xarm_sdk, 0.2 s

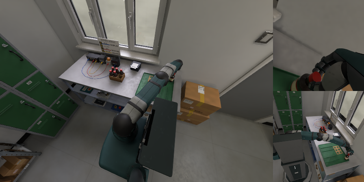R -200 -756 883, 0 0 -100, -34 -94 0, 20, tips 15 29 124, 24 64 125, 7 64 125. Base. Head -72 54. Camera -37 103 1606, 18 -55 -81, -95 -32 0
arm.set_servo_cartesian([-199.7, -756.1, 883.1, -180.0, -0.1, -20.2])
arm.set_gripper_position(175)
arm.move_thumb(15.4, 29.0, 124.1)
arm.move_index(24.1, 63.7, 125.4)
arm.move_middle(7.0, 63.7, 125.1)
base.move(0.0, 0.0, 0.0)
head.move(-71.5, 54.4)

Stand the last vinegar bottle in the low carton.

arm.set_servo_cartesian([-192.2, -753.7, 921.9, -179.9, -0.1, -19.7])
arm.set_gripper_position(45)
arm.move_thumb(17.5, 52.0, 116.1)
arm.move_index(21.9, 51.2, 121.5)
arm.move_middle(6.2, 52.0, 120.2)
base.move(0.1, 0.0, 0.0)
